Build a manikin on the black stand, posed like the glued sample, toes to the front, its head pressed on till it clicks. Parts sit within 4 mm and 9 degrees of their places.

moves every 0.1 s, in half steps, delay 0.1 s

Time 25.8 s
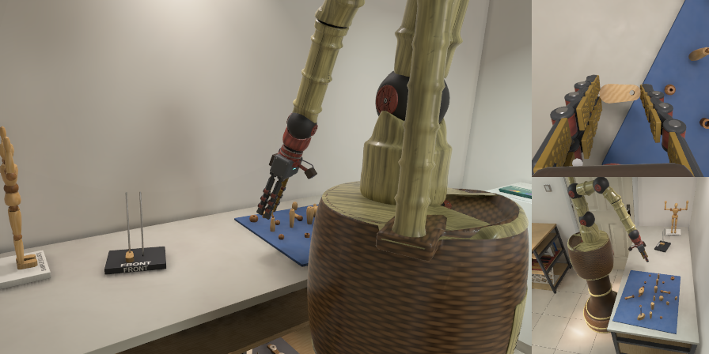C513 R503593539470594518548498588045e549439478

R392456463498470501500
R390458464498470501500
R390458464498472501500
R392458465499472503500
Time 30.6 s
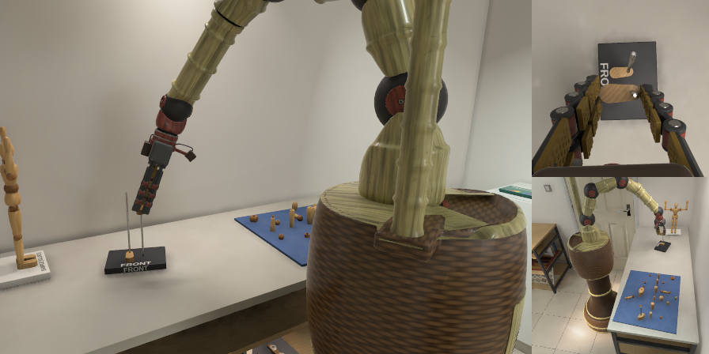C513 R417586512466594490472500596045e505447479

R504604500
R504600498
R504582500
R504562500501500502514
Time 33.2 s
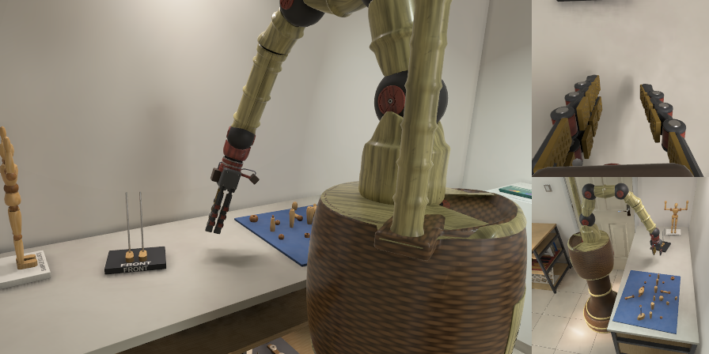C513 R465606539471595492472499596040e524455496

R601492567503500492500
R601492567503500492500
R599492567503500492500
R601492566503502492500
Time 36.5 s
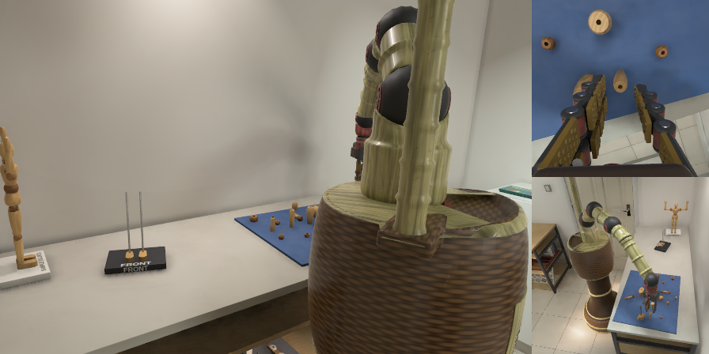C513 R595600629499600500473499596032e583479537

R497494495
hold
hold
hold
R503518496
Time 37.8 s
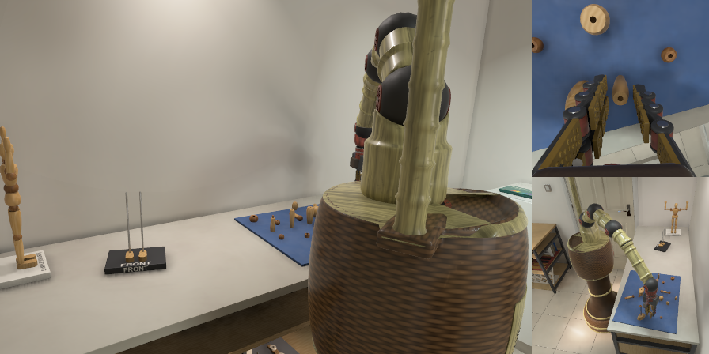C513 R595610629500600501473499596026e583485539

hold
hold
R500478496
R497454495
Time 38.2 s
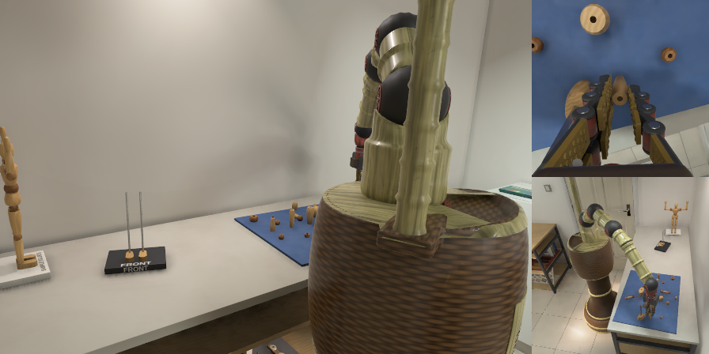C513 R595610629500600501473499596017e583486539

R487426488
R470418477
R444424461
R420438449
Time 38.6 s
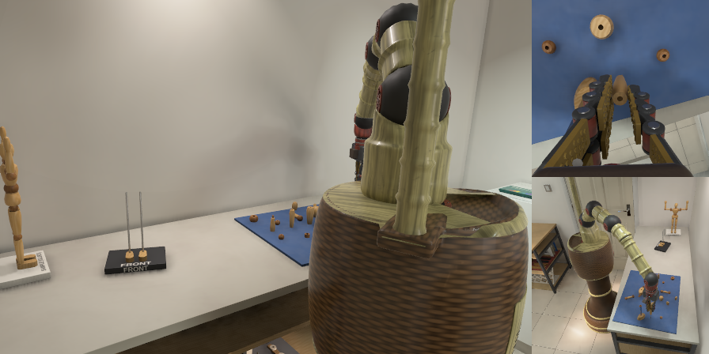C513 R593599627500600502473498596017e582475536

R406458438
R399466439
R400474436
R401474438
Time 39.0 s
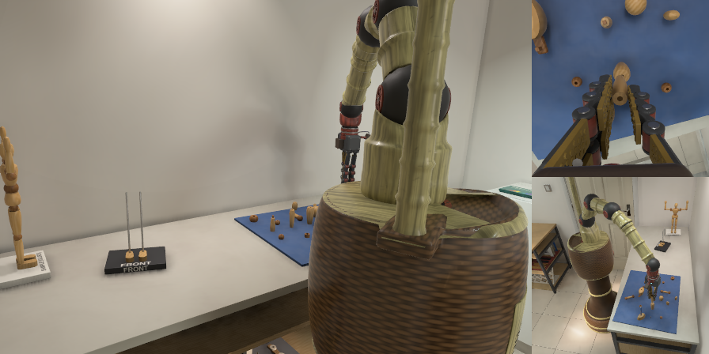C513 R575590616500600502473498596017e572461528

R402474435
R400472436
R400472436
R399474434
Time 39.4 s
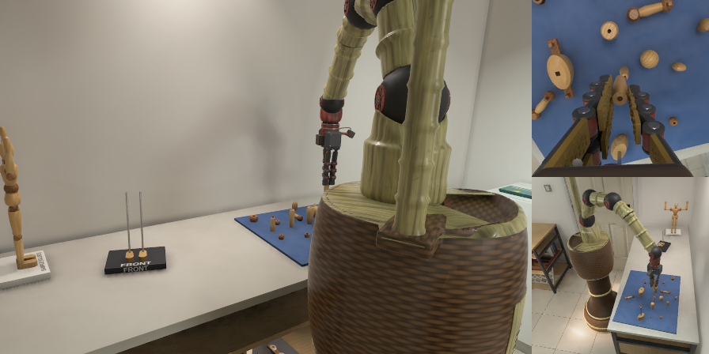C513 R555585604500600502473498596017e562451520

R400474436
R400474436
R400476436
R400474436
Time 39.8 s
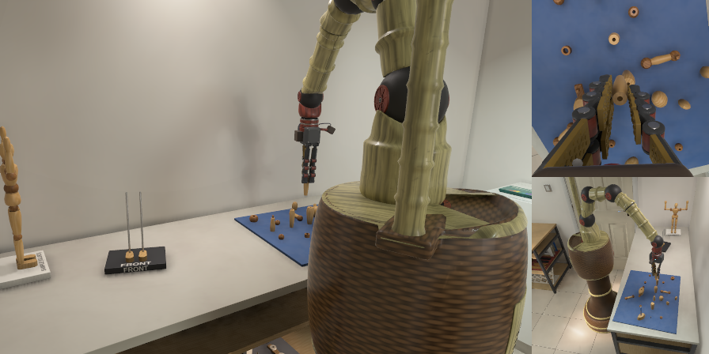C513 R535580592500600502473498596017e553444512

R400474436
R400474436
R402474435
R401474438
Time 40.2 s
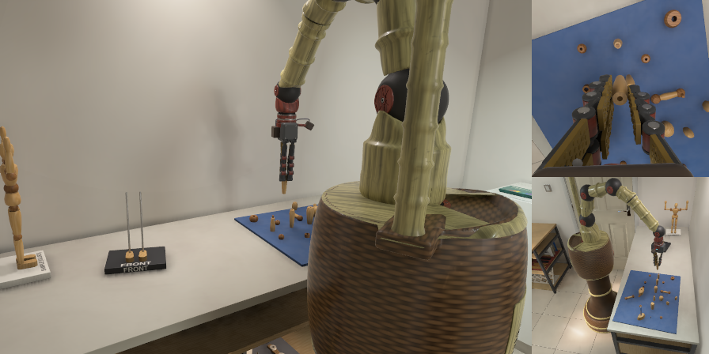C513 R515576579500600502473498596017e544439503

R400474436
R400474436
R400474436500500500500
R401474438
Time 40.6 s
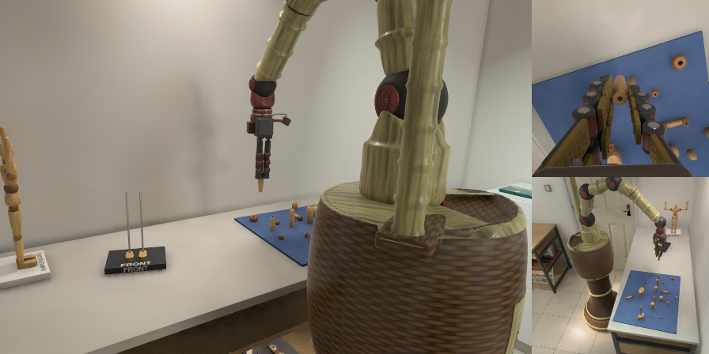C513 R493571565500600501473499596017e534434494

R399474439
R399474437
R400474436
R400474436
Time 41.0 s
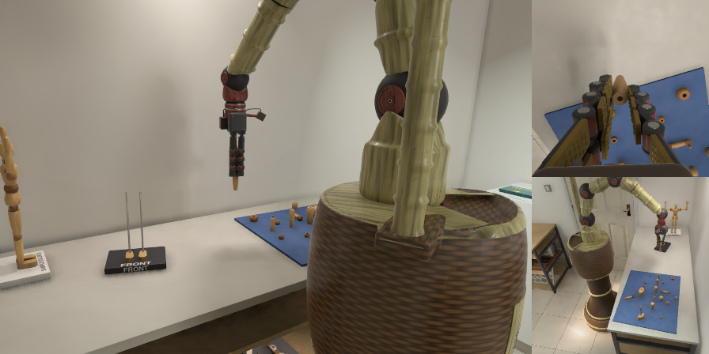C513 R475567554501600502473498596017e528433489

R401474438
R401474438
R401474438
R403476437
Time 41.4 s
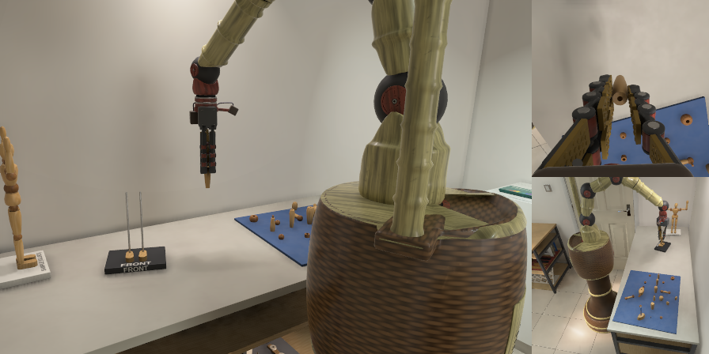C513 R455562541500600502473498596017e519433483

R401474438
R403476437
R400472441
R402474440
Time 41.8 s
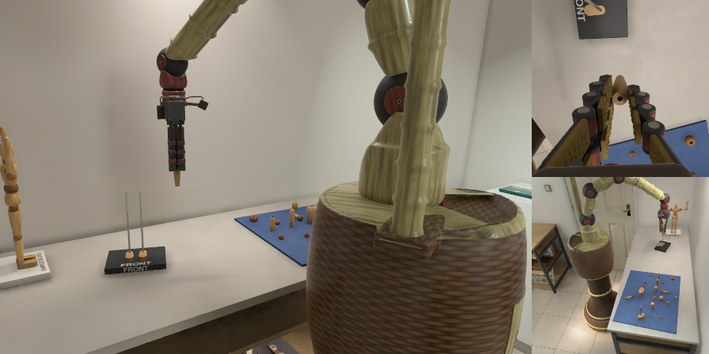C513 R435558529500600501473499596017e510435478

R405476441
R410478442
R426486452
R447496466
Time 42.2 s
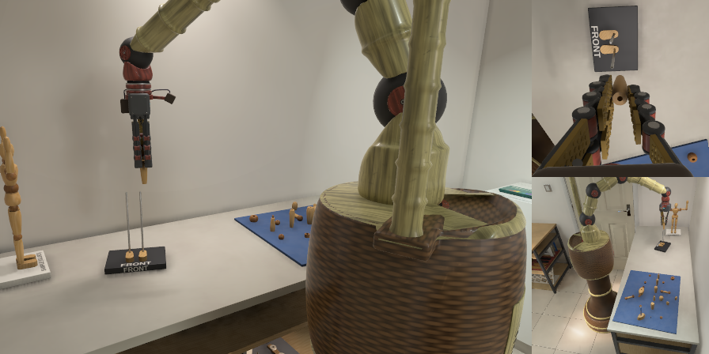C513 R413553515500600501473499596017e498439472

R473506482
R490506494
Re490532503
hold
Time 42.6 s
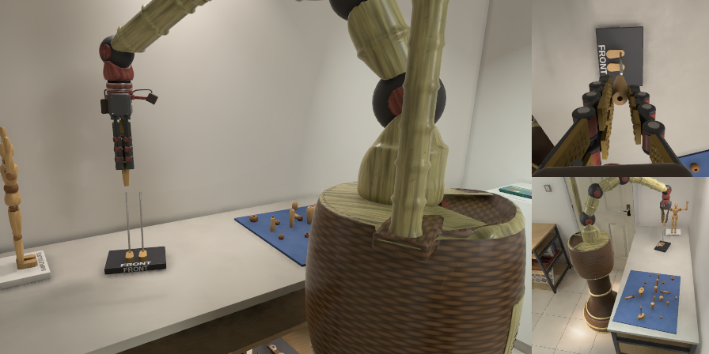C513 R407555511500600501473499596017e495441471

R503496501
hold
hold
hold
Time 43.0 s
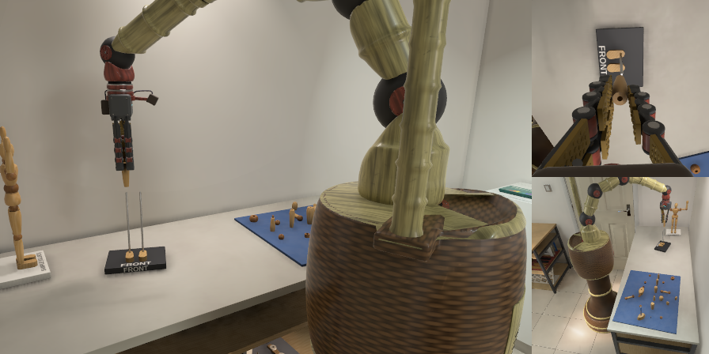C513 R407555511500600501473499596017e496443471

hold
R506496504
R507496505
hold
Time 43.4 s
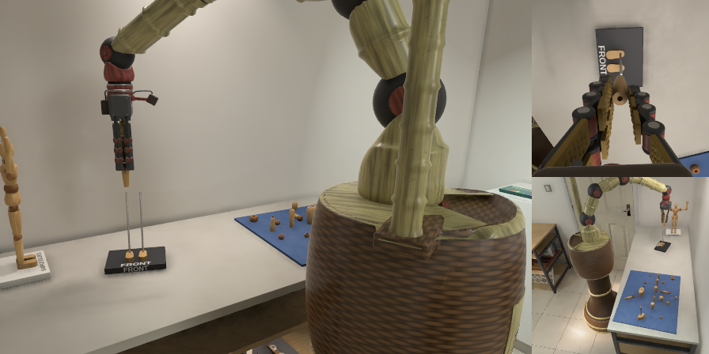C513 R407555512500600501473499596017e496443471

hold
R504496500
hold
R504498500
R500504500
R498510501498500501500
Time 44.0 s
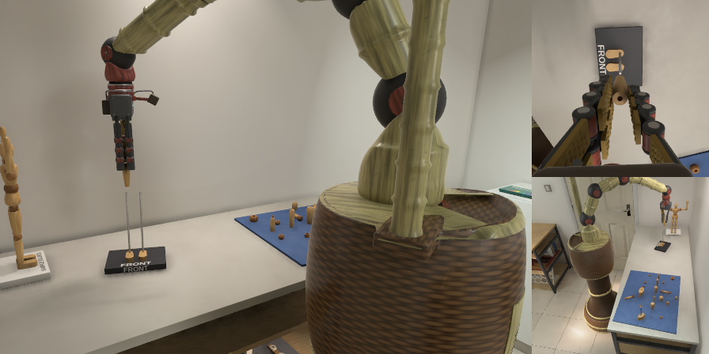C513 R407555512500600501473499596017e496442471

R498512501
R501510502
R504506500
R504504498
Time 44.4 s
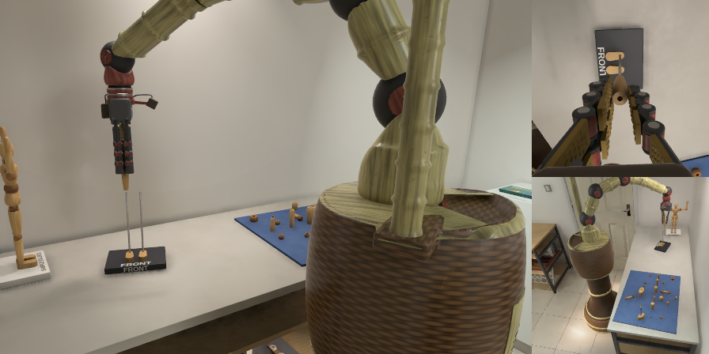C513 R406558512500600500473500596017e495444472

R504502498
R504504500
R503504501
R503506501
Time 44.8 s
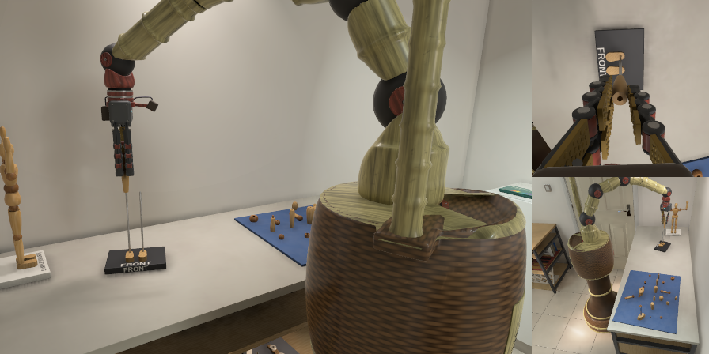C513 R407559512500600500473500596017e494445472

R503502501
hold
Re496516502
hold
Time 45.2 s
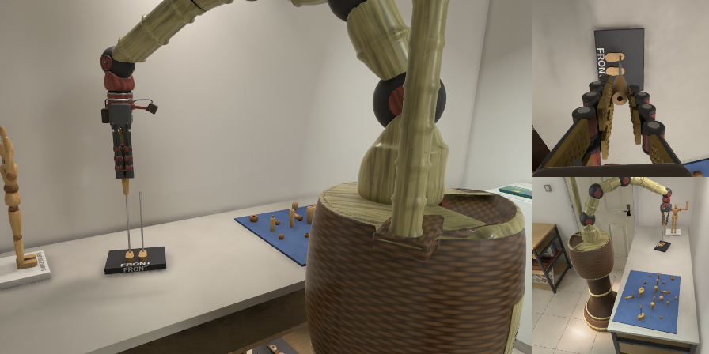C513 R406560512500600500473500596017e494445472

hold
R504500500
R503524501
R503550501
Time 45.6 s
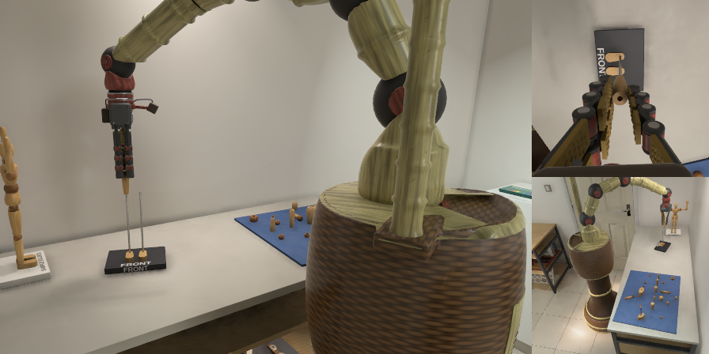C513 R407561512499600500473500596017e494446472

R504580500
R503592501
R504598500
R504598500
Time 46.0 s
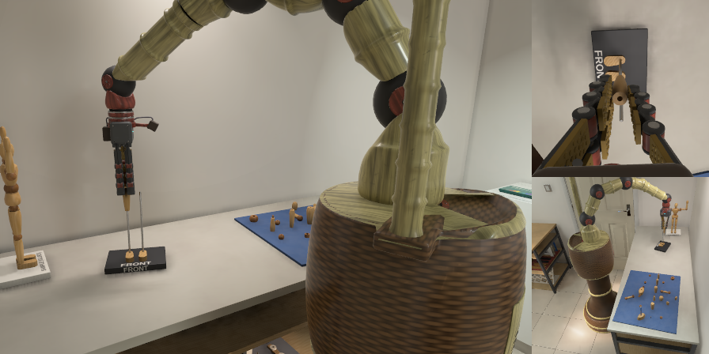C513 R406575512500600500473500596017e490453474

R504596500
R504592498
R502574499
R503552501501500502514
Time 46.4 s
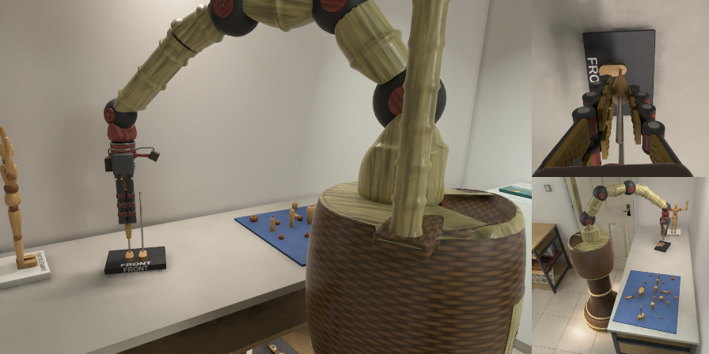C513 R406597512500600500473500596017e484467477

R503528501
R503514501
R504504500
R504500500
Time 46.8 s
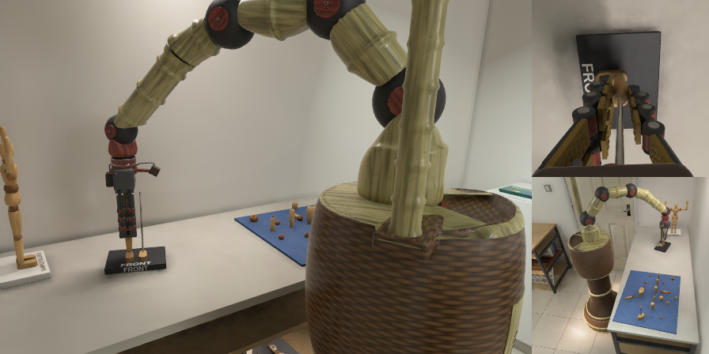C513 R406603512500600500473500596018e483470477

hold
hold
hold
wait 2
R522478504
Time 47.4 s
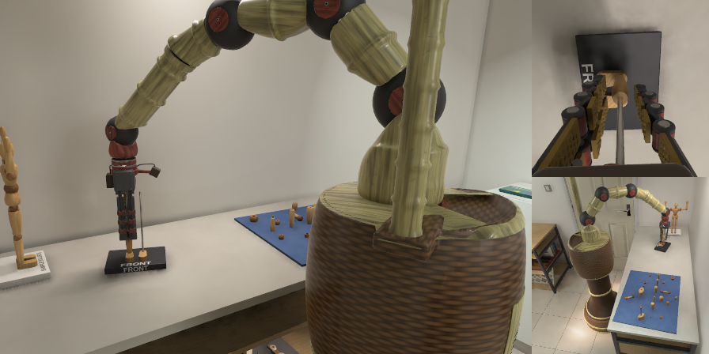C513 R406604512500600500473500596031e483470477

R547460512
R578456526499500503500
R599470537
R610486549
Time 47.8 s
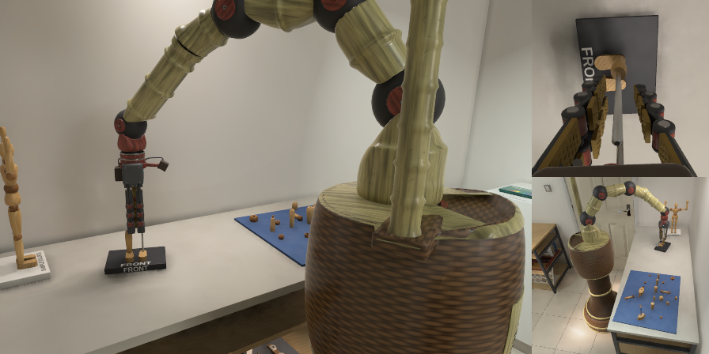C513 R414598514499600501473499596031e489462478

R606492558498500501500
R601498563
R601498566498500501500
R601498566501500502500
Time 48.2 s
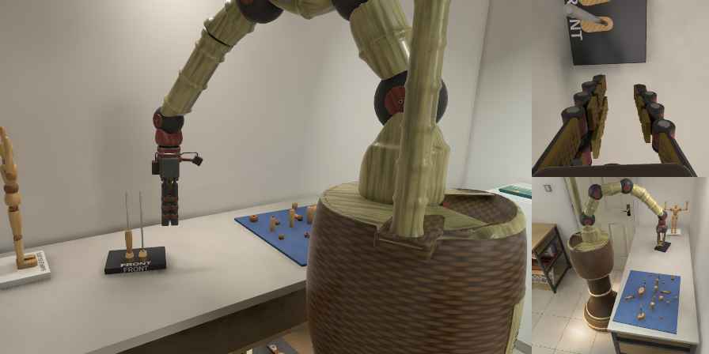C513 R437597527497600499473500596031e503454486

R602496565501500502500
R602496565499500503500
R602498565
R601498566
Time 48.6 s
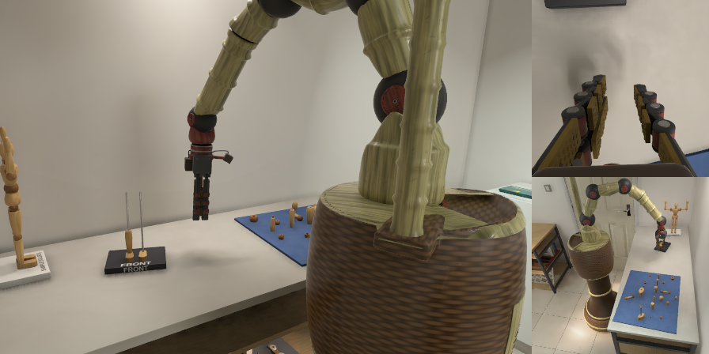C513 R455597539495600499473500596031e511451491

R600498564500500500500
R598496565501500502500
R600498564499500503500
R601498563
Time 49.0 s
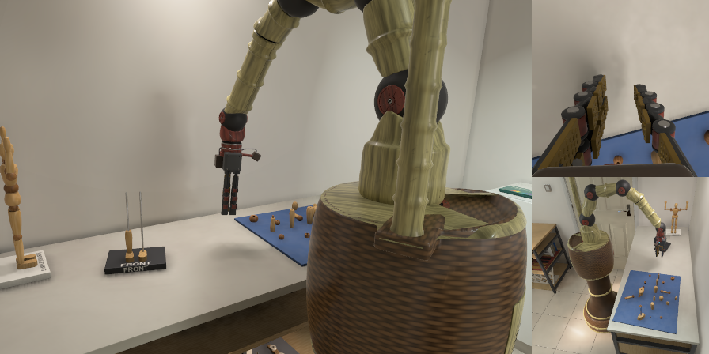C513 R474597553493600498473500596031e522449499

R600498564501500502500
R600498564501500502500
R600498564501500502500
R600498564501500502500
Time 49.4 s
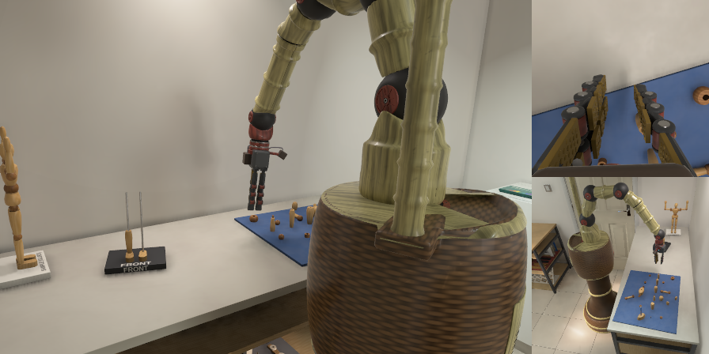C513 R494597566491600498472500596031e533450506

R597496563501500502500
R597498563
R592498559500500500500
R576504549501500502500
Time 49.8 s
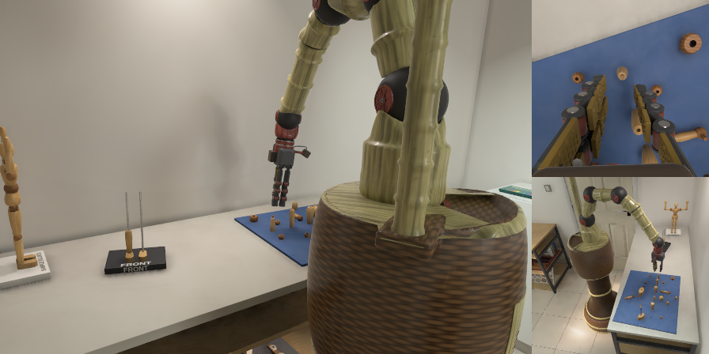C513 R514598580489599497472500596031e544452514

R554510531
R529510517
R512508505
Re501526497
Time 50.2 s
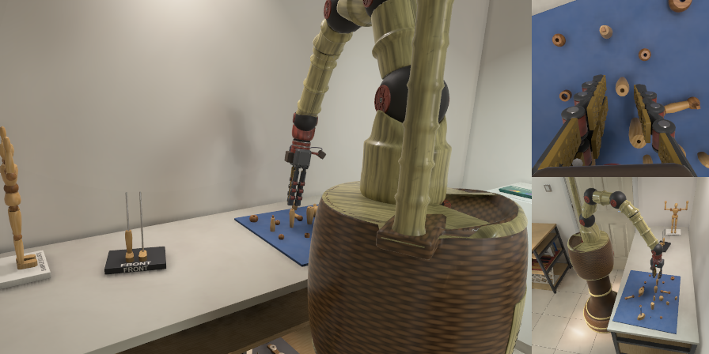C513 R526600588488599497472500596031e551456519

hold
R501496497
hold
hold
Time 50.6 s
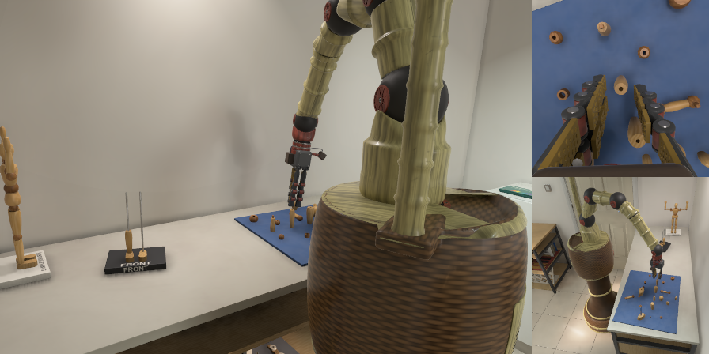C513 R526600588489599497472499596031e551457518

hold
hold
R497496495
R496496493
hold
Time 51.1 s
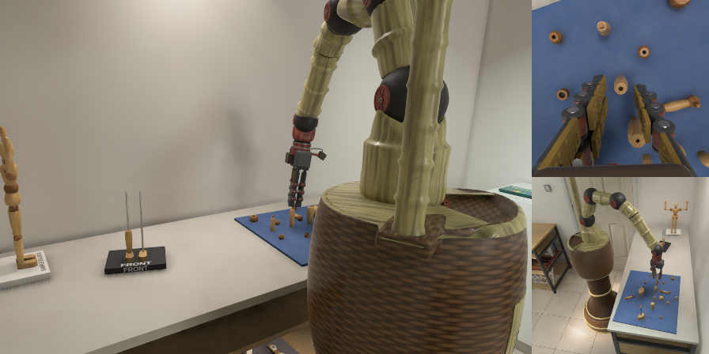C513 R526601588489599497472499596031e551457518

hold
hold
R504516500
R505534502502500499500
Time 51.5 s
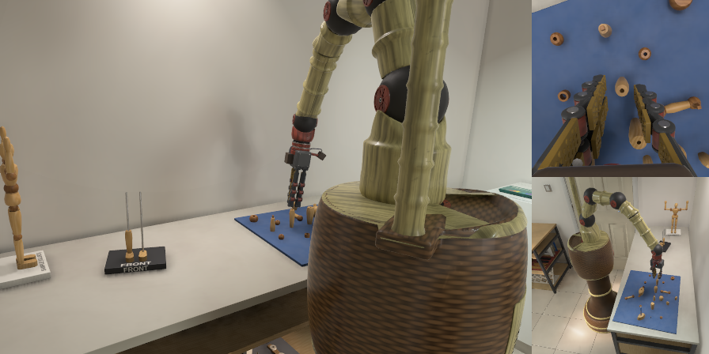C513 R526601588489599498472499596031e551457518

R504542500
R502534499502500499469
R501522497
R502512495
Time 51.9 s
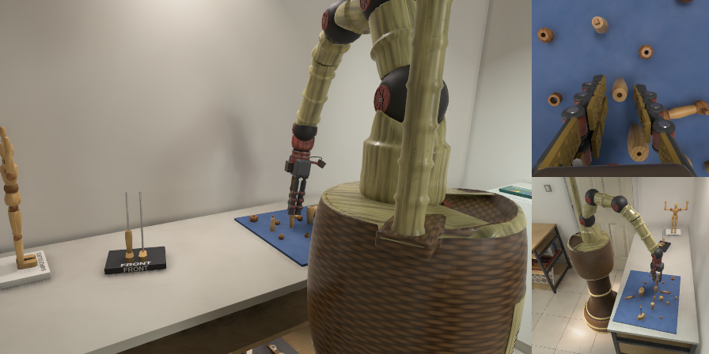C513 R527610588490599498472499596031e550463521

R501500497
Re498516501
hold
hold
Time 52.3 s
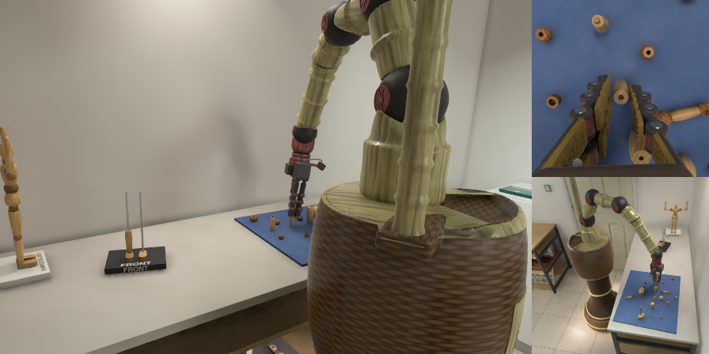C513 R527610588489599498472499596018e550463521

hold
hold
hold
R501476497
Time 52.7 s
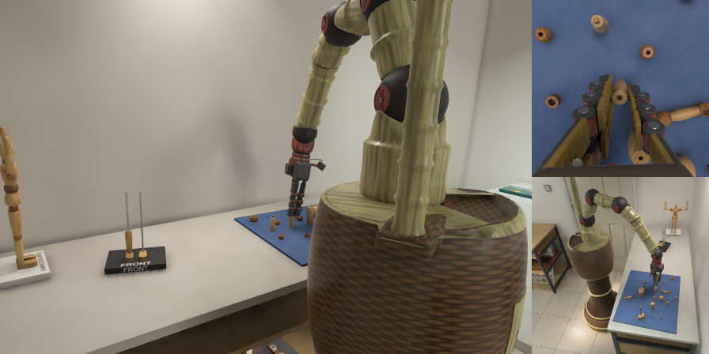C513 R527610588489599498472499596017e550463521

R498454496
R489428492
R476418479
R452418464
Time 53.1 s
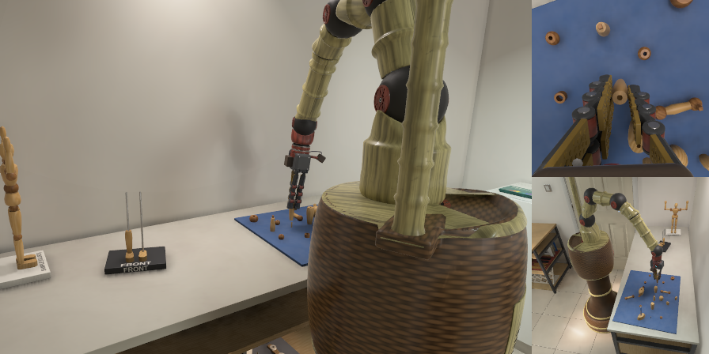C513 R525601587489599499473498596017e550458518

R430430450497500499500
R412444441
R406454438
R405458436
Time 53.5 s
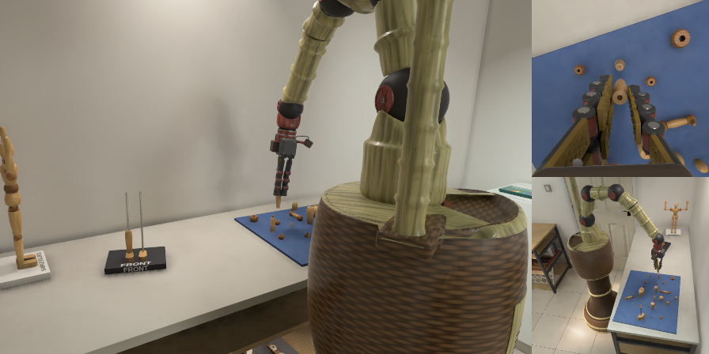C513 R511588578490599498473499596017e545447509

R408460437
R408460437e460484462
R407460435
R407460435
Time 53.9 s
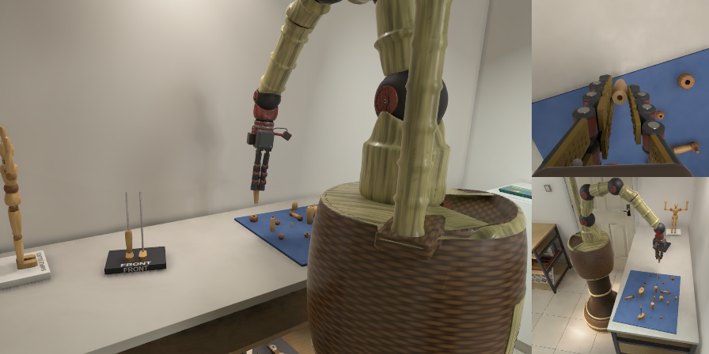C513 R492581565490599498473499596017e537441500

R405460436
R407462435498500501500
R407462435
R406460438
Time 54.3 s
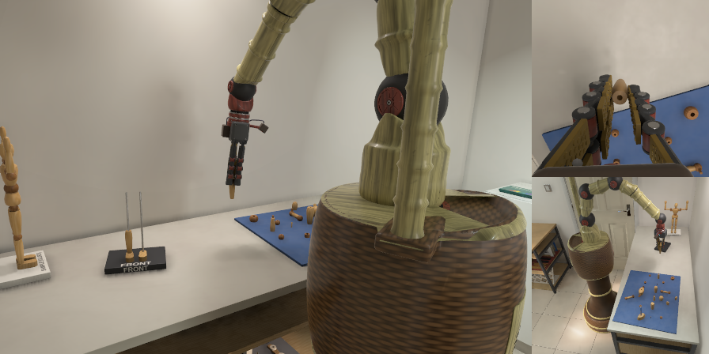C513 R473574552490599498473500596017e530437491

R406460438
R407460435
R407460435498500501500
R406460438
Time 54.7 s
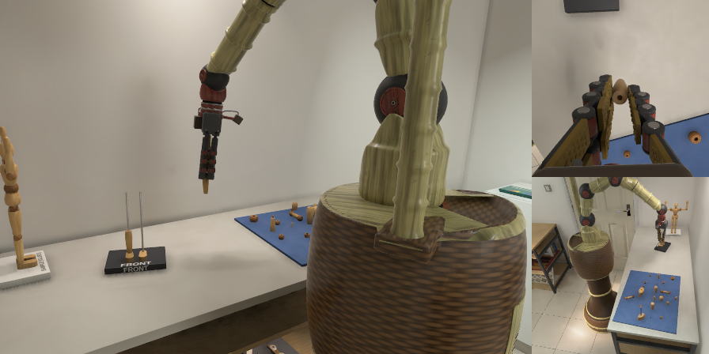C513 R454566540490599498473500596017e523435484

R408462437
R407460440
R408460439
R409462441
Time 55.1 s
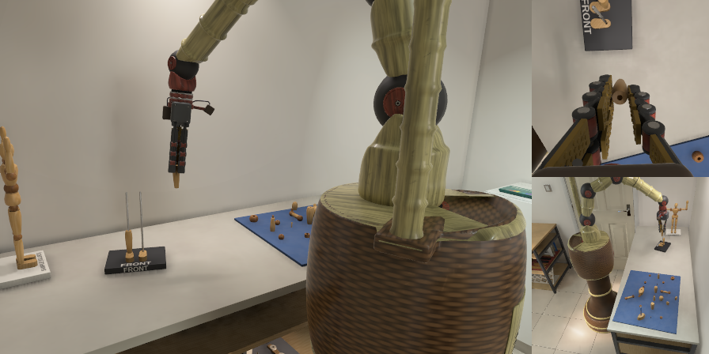C513 R433558526490599497473500596017e514434477

R414466441
R429476453
R449486465
R475500481
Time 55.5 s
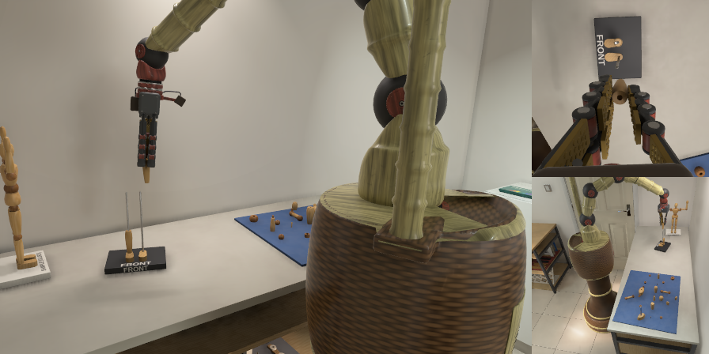C513 R419553516491600497473500596017e508435473

R490502494
R502504499
hold
hold
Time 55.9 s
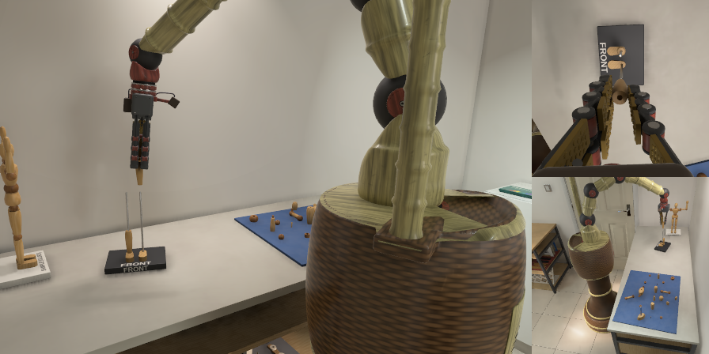C513 R416554514490599497473501596017e506436473

hold
hold
hold
R506496504
hold
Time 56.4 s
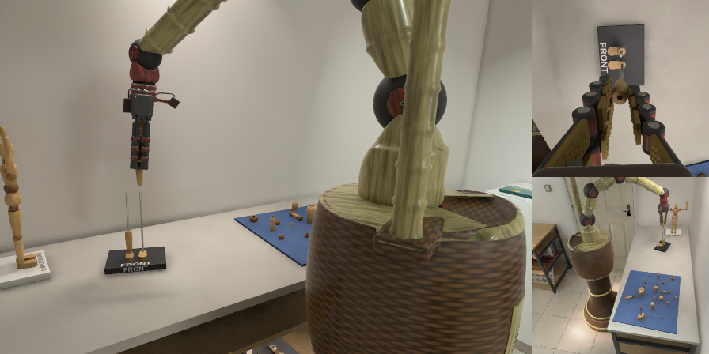C513 R416555514490599497473500596017e506436473

hold
hold
R503498501
hold
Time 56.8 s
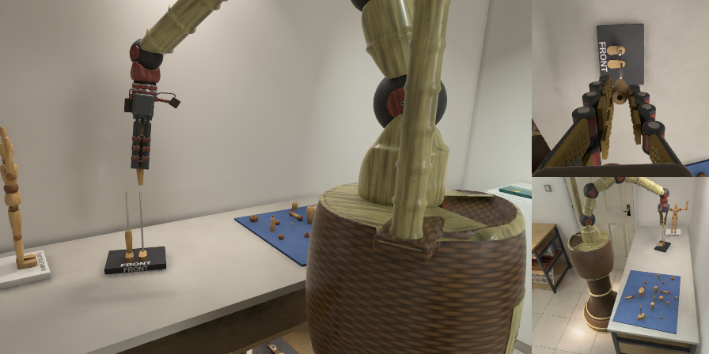C513 R416554515490599497473500596017e506436473

R503500501
R500508500
R500516500498500501500
R502516499
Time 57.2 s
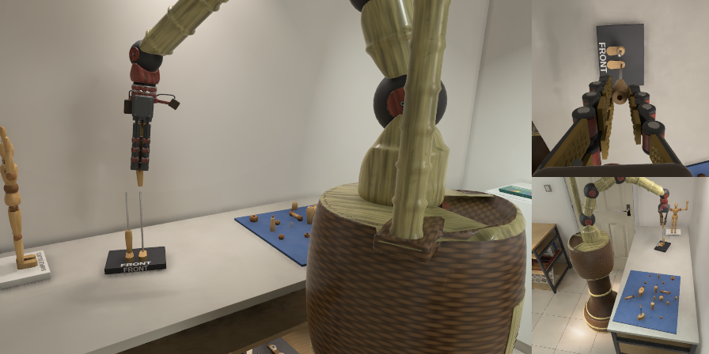C513 R416556515490599496473501596017e505437473

R503508501
R504504500501500502500
R504504500
R504504500
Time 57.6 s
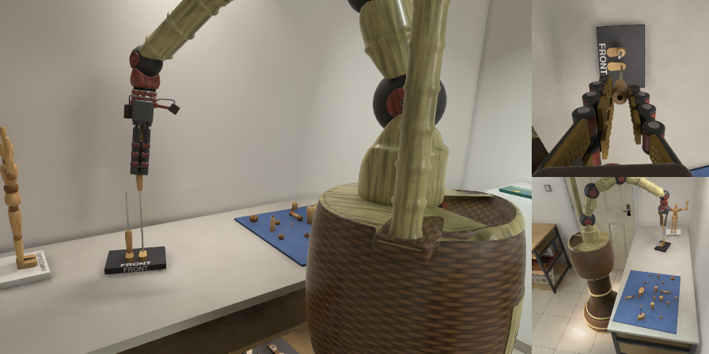C513 R416559515489599496473501596017e504438473

R503504501
R503504501
R503504501
hold
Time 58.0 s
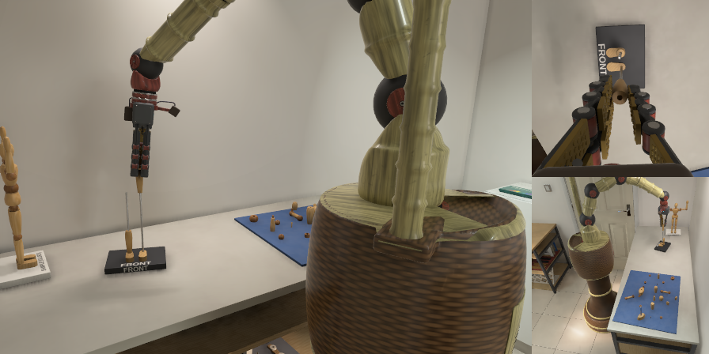C513 R416560515489599496473501596017e504439474

hold
hold
R504524500
R503554501
R503584501
